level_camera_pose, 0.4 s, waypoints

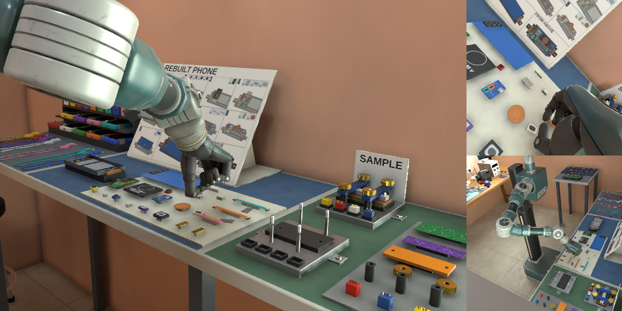R -59 291 817, 0 100 0, 46 0 89, 0, tips 18 37 104, 20 55 104, 6 44 73, -10 40 65, -21 39 59. Base. Camera 332, 0 25 97, 100 -1 0
R485573454500600500546500589000t500500500i500500500m500500500r500500500l500500500 B500500500

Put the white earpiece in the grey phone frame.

R485577454500600500546500589007t499495503i498507503m500500502r500500502l500500501
